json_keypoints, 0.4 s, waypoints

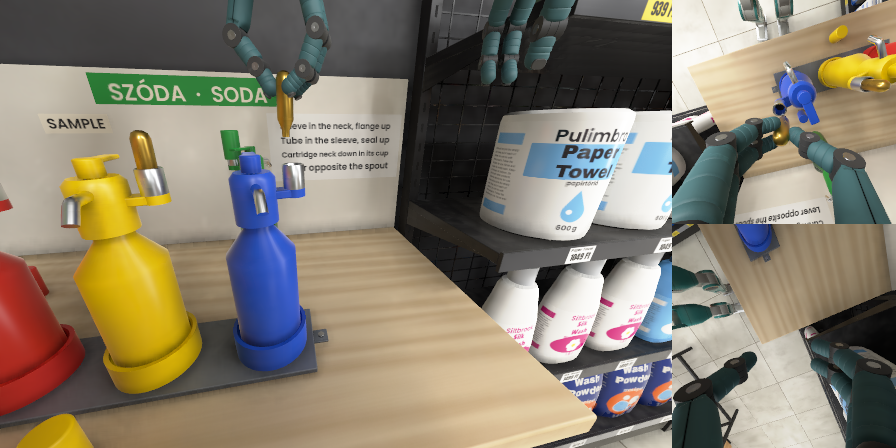R 496 -194 366, 0 1 -100, 98 -18 0, 59, tips 0 -39 145, 12 38 147, -12 37 147. L 493 54 347, -1 0 -100, 15 99 0, 8, tips 0 13 145, 12 -12 146, -12 -12 146. Base. Camera 200 -1 301, 93 -1 -37, -1 -100 0
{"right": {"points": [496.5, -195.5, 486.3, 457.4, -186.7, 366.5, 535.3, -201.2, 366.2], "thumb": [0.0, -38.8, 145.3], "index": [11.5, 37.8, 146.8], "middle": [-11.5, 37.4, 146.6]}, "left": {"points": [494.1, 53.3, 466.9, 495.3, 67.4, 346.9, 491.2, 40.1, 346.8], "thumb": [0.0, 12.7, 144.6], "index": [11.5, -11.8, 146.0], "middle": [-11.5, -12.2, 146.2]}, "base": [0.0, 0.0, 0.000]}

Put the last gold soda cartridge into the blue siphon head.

{"right": {"points": [497.0, -195.2, 486.1, 457.6, -186.3, 366.3, 536.0, -200.8, 366.0], "thumb": [0.0, -38.8, 145.4], "index": [11.5, 37.3, 146.6], "middle": [-11.5, 37.8, 146.6]}, "left": {"points": [493.1, 49.7, 460.9, 493.7, 59.6, 340.9, 490.7, 39.8, 340.9], "thumb": [0.0, 2.0, 139.8], "index": [11.5, -3.8, 142.9], "middle": [-11.5, -3.2, 143.0]}, "base": [0.0, -0.1, 0.000]}
